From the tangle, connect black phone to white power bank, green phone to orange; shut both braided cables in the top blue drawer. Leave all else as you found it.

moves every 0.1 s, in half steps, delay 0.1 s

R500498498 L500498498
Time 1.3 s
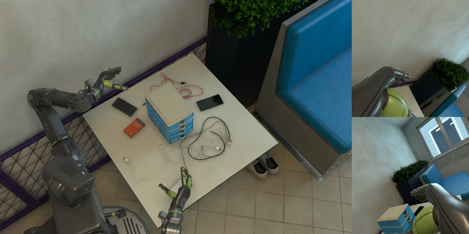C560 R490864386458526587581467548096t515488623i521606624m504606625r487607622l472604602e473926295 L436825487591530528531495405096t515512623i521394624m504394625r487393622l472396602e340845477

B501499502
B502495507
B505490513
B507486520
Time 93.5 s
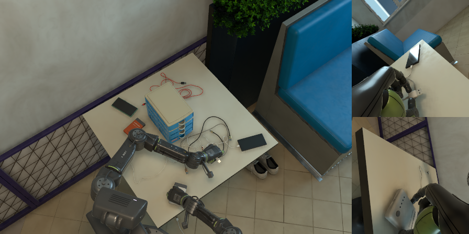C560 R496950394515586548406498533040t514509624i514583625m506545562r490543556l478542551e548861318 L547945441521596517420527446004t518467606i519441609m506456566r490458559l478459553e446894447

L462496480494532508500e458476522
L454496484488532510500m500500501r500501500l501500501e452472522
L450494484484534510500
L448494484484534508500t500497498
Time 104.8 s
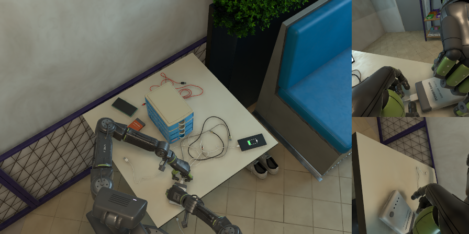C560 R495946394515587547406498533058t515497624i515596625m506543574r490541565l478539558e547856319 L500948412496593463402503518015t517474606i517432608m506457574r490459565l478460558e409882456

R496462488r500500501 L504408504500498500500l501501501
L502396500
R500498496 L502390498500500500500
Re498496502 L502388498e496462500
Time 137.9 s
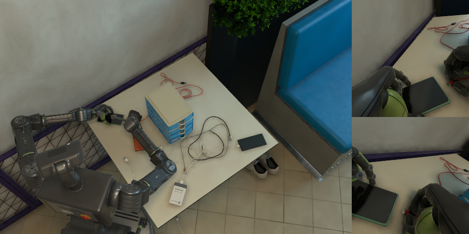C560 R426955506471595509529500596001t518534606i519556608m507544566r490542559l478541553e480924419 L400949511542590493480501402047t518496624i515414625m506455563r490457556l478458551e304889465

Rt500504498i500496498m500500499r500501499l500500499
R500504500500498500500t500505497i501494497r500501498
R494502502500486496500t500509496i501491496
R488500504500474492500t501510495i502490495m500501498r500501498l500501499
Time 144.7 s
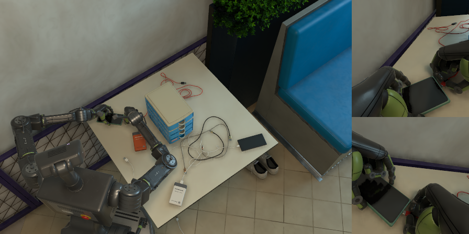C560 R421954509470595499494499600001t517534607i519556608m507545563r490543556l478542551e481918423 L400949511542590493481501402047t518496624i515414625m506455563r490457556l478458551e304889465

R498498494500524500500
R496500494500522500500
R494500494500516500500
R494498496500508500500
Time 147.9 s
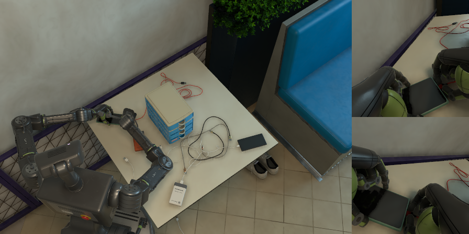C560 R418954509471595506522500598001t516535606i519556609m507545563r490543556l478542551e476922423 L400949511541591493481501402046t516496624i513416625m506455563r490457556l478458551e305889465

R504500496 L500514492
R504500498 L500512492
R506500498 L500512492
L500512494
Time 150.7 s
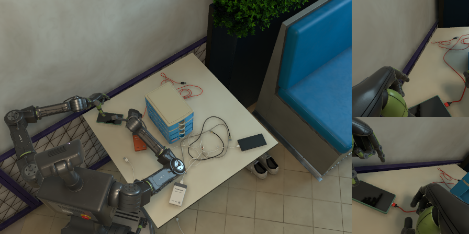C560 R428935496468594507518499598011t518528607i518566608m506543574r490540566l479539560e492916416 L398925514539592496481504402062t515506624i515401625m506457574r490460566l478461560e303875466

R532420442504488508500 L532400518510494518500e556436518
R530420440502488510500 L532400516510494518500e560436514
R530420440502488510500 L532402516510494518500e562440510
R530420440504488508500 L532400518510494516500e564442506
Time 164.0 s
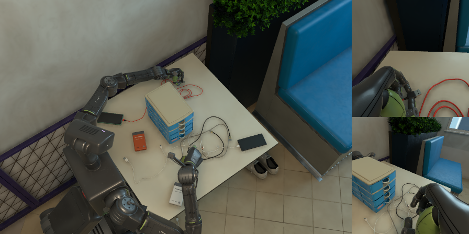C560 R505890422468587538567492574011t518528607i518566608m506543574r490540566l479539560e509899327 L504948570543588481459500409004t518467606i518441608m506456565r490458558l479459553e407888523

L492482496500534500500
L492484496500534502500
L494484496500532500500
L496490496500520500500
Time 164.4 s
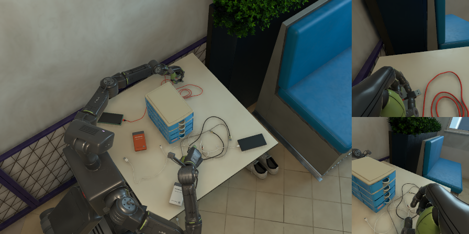C560 R505890422468587538567492574011t518528607i518566608m506543574r490540566l479539560e509899327 L503944569536588470436500423004t518467606i518441608m506456566r490458559l479459553e407890522

L496494498502508500500
hold
hold
hold
L500498498
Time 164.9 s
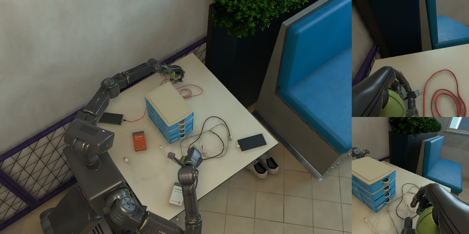C560 R505890422468587538567492574011t518528607i518566608m506543574r490540566l479539560e509899327 L502943569534589468431501428004t518467606i518441608m506456566r490458559l479459553e409891522

B497499501
B487497503
B472493507
B459490511
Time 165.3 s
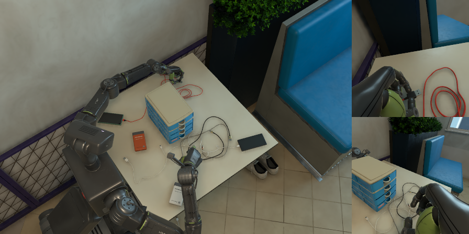C560 R503891421467587537566493575011t518528607i518566608m506543574r490540566l479539560e508899325 L500945568534589468432500427004t518467606i518441608m506456566r490458559l479459553e407891520

B449487514
B443486515
B442486515
B446487514
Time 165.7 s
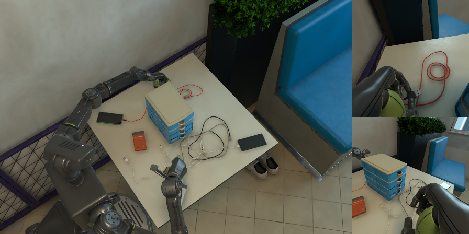C560 R487890410467587536564492577011t518528607i518566608m506543574r490540566l479539560e495899314 L478943557535589470434501425004t518467606i518441608m506456566r490458559l479459553e386891506

B453488512
L502502500 B464491509
B477494506
hold
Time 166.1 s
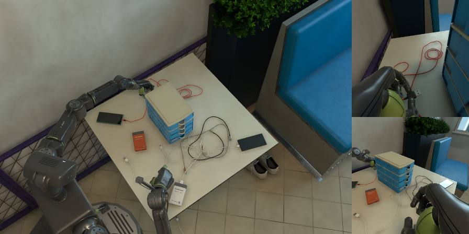C560 R472890398465587535561492579011t518528607i518566608m506543574r490540566l479539560e484899303 L458943544537588471437501422004t518467606i518441608m506456566r490458559l479459553e369891489

hold
hold
hold
hold
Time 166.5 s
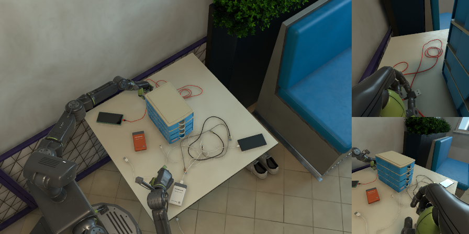C560 R471891398465587535560493579011t518528607i518566608m506543574r490540566l479539560e482899302 L456944543536589471437500422004t518467606i518441608m506456566r490458559l479459553e367891488

hold
hold
hold
hold
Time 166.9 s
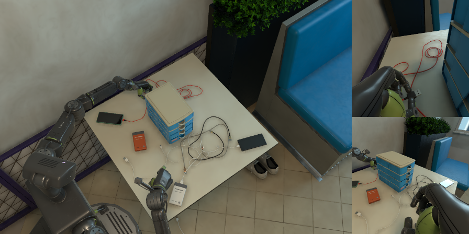C560 R470890397465587535560492579011t518528607i518566608m506543574r490540566l479539560e482899302 L456943543537589471437501422004t518467606i518441608m506456566r490458559l479459553e366891488

hold
hold
Rt500497505i498504507
Rt500485515i497517516
Rt501471517i497531516
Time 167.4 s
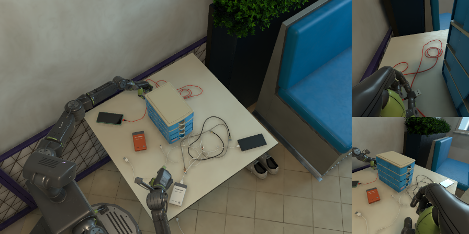C560 R470890397465587535560492579014t518527609i517569612m506543574r490540566l479539560e482899302 L456944543537589471437501422004t518467606i518441608m506456566r490458559l479459553e366891488

Rt499468512i499530509
Rt499475503
Rt497487499i501510498
Rt498494498
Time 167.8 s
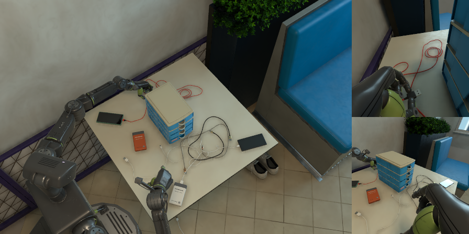C560 R470890397465587535560493579065t517492624i515602625m506543574r490540566l479539560e482899302 L456944543537589471437501422004t518467606i518441608m506456566r490458559l479459553e366891488

hold
Ri500501500
R496504506500502500500t500504501i500495501 L494496494500502500500
R484522540500512502500 L480496480500508500500
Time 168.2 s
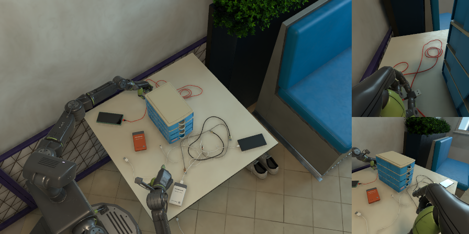C560 R470890397465587535560493579071t515489623i515606624m506543574r490540566l479539560e482899302 L456944543537589471437501422004t518467606i518441608m506456566r490458559l479459553e366891488

R470542574502520502500t500505501i500499500 L464494468500514500500
R464550590502524502500t500502501i500501500 L456496464500516500500
R462550590502526502500 L454496462500518500500t501497499i501505498
R464550590502528504500 L456494460500518500500t501496498i501506497m500500499r500500499l500500499
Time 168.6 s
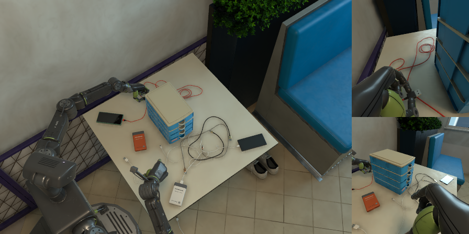C560 R465899413469586540571493570063t515493624i515598626m506543574r490540566l479539560e483904314 L448943536533589468430501429004t518467606i518441608m506456566r490458559l479459553e356891490

R466552590502526504500 L456492458498518500500m500500498r500499498l500499499
R466554588500526502500 L456494458498518500500t501495498i501507497m500500497l500499498
R464554588500526502500 L458494458500518500500t500494497i501507496r500499498
R464552590502526502500 L462494458500518500500m500499499
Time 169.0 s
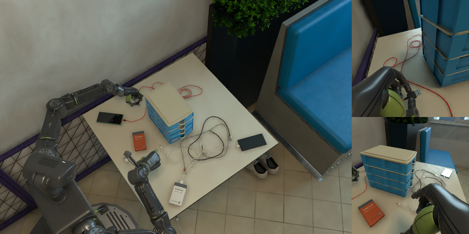C560 R458911433476586546584495555063t515493625i515600626m506543574r490540566l479539560e480911336 L439943528529589464421501438004t518467606i519441608m506456564r490457557l478458552e343890491

R466552590502528504500 L466496458498520500500t500495497m500499499e466490498
R466552588502528504500 L476496456498524500500t500494497
R466552588502526502500e444514584 L488496454500528500500t500495498
R466554588500526502500e440508584 L500500454500530502500t500497498i501505497
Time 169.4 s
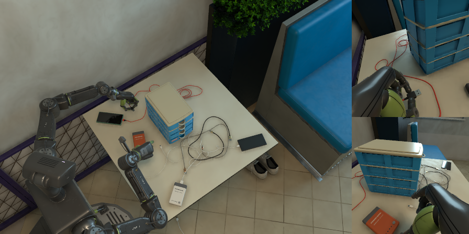C560 R451922453483584551593496537063t515493625i515600626m506543574r490540566l479539560e469917355 L432943519523589460412501452004t518467606i518441608m506455563r490457556l478458551e335889490

R466554586500524502500e444492580 L508502452498532502500t501498499i501504498m500501502r500500501l500500501
R468554574502522502500e460478566 L514502450498534500500m500501503r500501502l500501502
R478552556502516502500e476470550 L516502450500534500500t500498499m500501503
R488556530500510502500e492476528 L518504450500530500500r500501502
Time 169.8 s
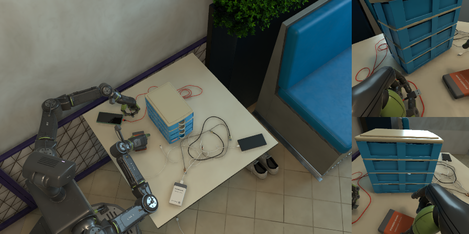C560 R444934470491584553598497521063t515493625i515600626m506543574r490540566l479539560e459916371 L433944509512589456403500474004t519467607i518441608m506456565r490458558l478459552e337890490

R496552510e504482510 L518506456500524500500
R500532498e506490502 L518514462500514500500
L516518468500506500500
L508512482
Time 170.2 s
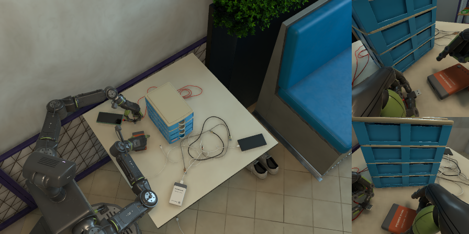C560 R443943473492584554598498518063t515493625i515600626m506543574r490540566l479539560e458912375 L437946500506589454401500489004t518467607i518441608m506456566r490459559l478459553e342893490

hold
hold
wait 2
L500496496
R502498496 L502496496
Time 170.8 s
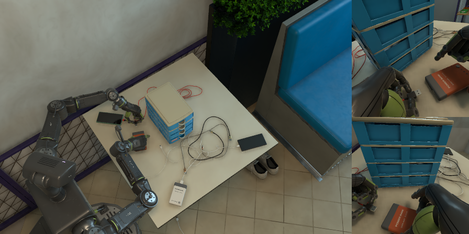C560 R443943473492584553598498519063t515493625i515600626m506543574r490540566l479539560e458912375 L438947499505589454401500489004t518467607i518441608m506456566r490459559l478459553e343894490

L502498496
hold
hold
R500498496i500501500 L500498496
R496506492t500503501i500498501e502498498 L506506486500502500500t500496498i501506497m500500501l501500501
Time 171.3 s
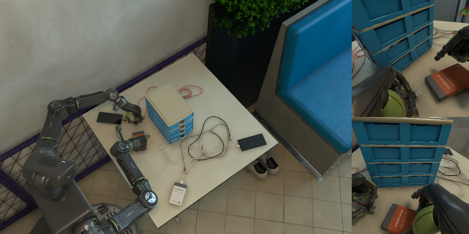C560 R444943473492584553598498519063t515493625i515600626m506543574r490540566l479539560e459912374 L438948499505589454401500489004t518467607i518441608m506456566r490459559l478459553e343894490

R494516488t500514503i500487503m500500498r500501498l500500498e506498496 L512516478502504500500t500493496i501509495m500499500r500499499l501500500
R494520488t500504501i500497501m501500500r500501500l501500500e504498498 L512520480t501492496m500500498r500499498l500499499
R496520490t500514502i501486502m500500498r500500499l500500498e504498498 L506518486i502510495l500499498
R498516494t500524501i501476501m500500497r500500497l501500497 L502514490m500500498r499499498
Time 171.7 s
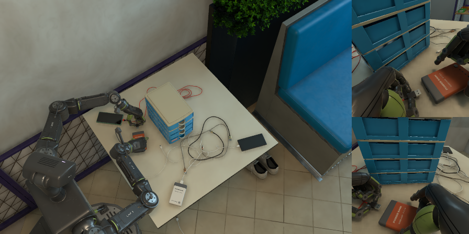C560 R443946471492584553598498518051t516502627i515592627m506543573r490541564l479539559e460912374 L440951496505589455400500491004t518467606i518441608m506455566r490458558l479459553e345895489

R500516496t501530500i502470500l501500497 L500514492500502500500
R500510498t501525497i501476498m500500497l501501497
Rt500524498i501476498m500500497r500500497l500500498 L498506496t501489495i502512493m500500499r500500499l500500499
Rm500500497l500500498 Lt500488494i502513492
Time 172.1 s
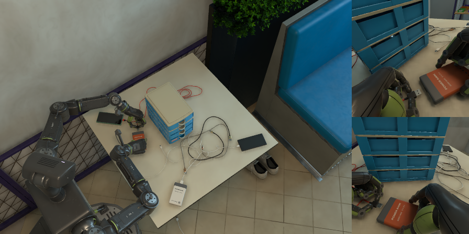C560 R443949470492584554598497519039t517510628i516585629m506543570r490540562l479539556e460912373 L440953495505589455400501491004t519467606i519441608m506455564r489457557l478458552e345896489

Rt500524497i501475498m500500497r500500497l500500498 Lt501486493i503515491
Rm500500497r500501497l500501498 Lt501484492i503516490
Rm500500497l500501498 Lt502482491i504518489
Lt502481490i504519488
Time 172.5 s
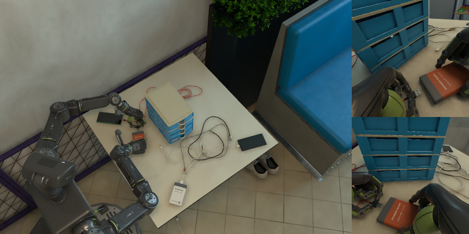C560 R443949471492584554598497519039t516509627i516584628m506543566r491541558l479540553e460912373 L440953495505589455400501491004t518467606i518441608m506455563r490457556l478458551e345896489

Rt499525497i501475497m500501498r499501499l500501499
hold
hold
R498508496t499524497i501477497m500501499r500501499l500501499 L500502494494510502500t501482491i503518489
R500512496t499520498i501481498 L502498492488520500500t501484492i503516490
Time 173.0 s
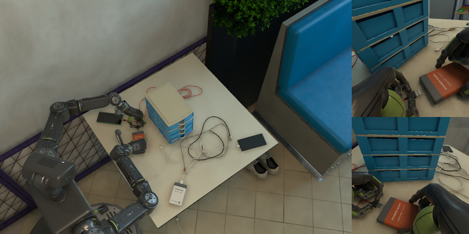C560 R443949471492584554598497518040t516509626i516584628m506544564r490542557l478541552e460912373 L440953495505589455400501491004t518467606i519441608m506455563r490457556l478458551e346896489

Rt499516499i501483499r500501499 L506494490484526498500t501486493i503515491
Rt498514499i500485499 L506490492486524498500i502514491
Rt498514499i500487499 L504490494492514498500t501488494i503512492
Ri500486499 Lt501492496i502509495m500499499
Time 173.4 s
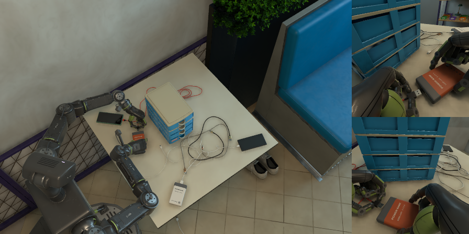C560 R443949471492584554598497519041t517509626i517585627m506545563r490543556l478542551e460912373 L441952493497584446400502508004t518467607i518441609m506455563r490457556l478458551e354899488

L498496498t500495498i499507496
Rt497515498
hold
Ri500485498 Li501506496
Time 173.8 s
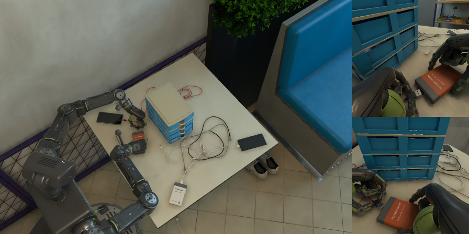C560 R443949471492584554598498519041t517509626i516585627m506545563r490543556l478542551e460913373 L441951493497584446400502510004t518467607i518441609m506454562r490457556l478458551e355899488

Rt497516498i500484498
Rt497517498i500483498 L500498496
R500506496t497519498i500482498 L498498494
L498500492
L498500492
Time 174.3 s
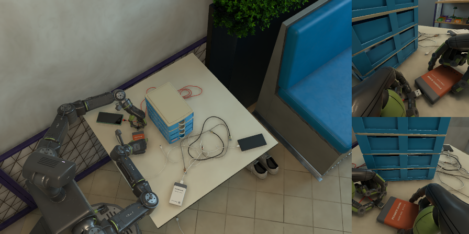C560 R443949471492584554598498519041t517509625i516585626m506545563r490543556l478542551e459913373 L441951493497584446400502510005t518467607i518441608m506454562r490457556l478458551e354899488

L500500492
L500502496
L500502496
L500502496
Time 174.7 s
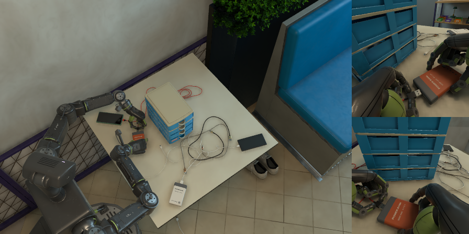C560 R443949471492584554598498519040t517510625i516585626m506545563r490543556l478542551e459913373 L441952492497584446400502509005t518467607i518441608m506454562r490457556l478458551e354900488

L502498496504500500500
L504496496508500500500
Lt500494497i501507497m500500501
L502496498504500500500t500495497
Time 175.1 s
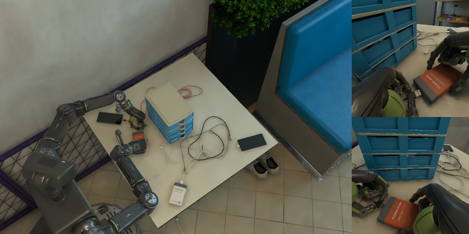C560 R443949471492584554598498519040t516510625i516585626m506545563r490543556l478542551e459913373 L441952492497585448400502509005t518467607i518441608m506454562r490457556l478458551e353899488

L504496498
L504496498504498500500
L500496498504492500500
L496496498504486500500
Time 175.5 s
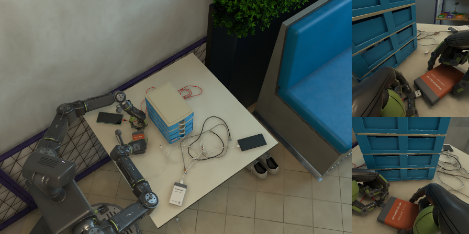C560 R443949471492584554598498519040t516509625i516585626m506545563r490543556l478542551e460913373 L442952492497586450400502509005t517467607i518441609m506454563r490457556l478458551e353899488

L494496498504484500500
L494496498504484500500
L496496498504482500500
L496496496502484500500
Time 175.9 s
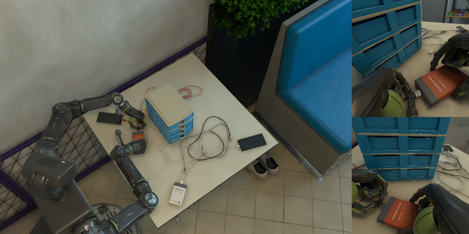C560 R443949471492584554598498519040t516510625i516585626m506545563r490543556l478542551e459913373 L441952492502588452400501498005t517467606i518441609m506454563r490457556l478458551e347898489

L496496494502488500500
L496498494500492500500
L496498492500494500500
L496498490500496500500
